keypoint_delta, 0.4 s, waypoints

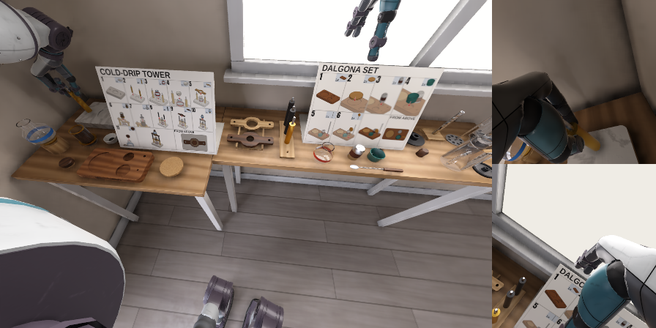R 294 173 489, -1 100 0, 1 0 100, 119, tips 21 -14 152, 30 130 154, 6 130 155. L -757 423 649, 0 100 0, 98 0 19, 6, tips 21 -39 153, 24 -76 154, 9 -54 83. Base. Camera 555, 0 83 55, 100 0 0

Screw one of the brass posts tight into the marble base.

R499499499501501501501500501t500500500m500500500 L496498501493499486509500516t503477492i503519493m500499496 B500500500
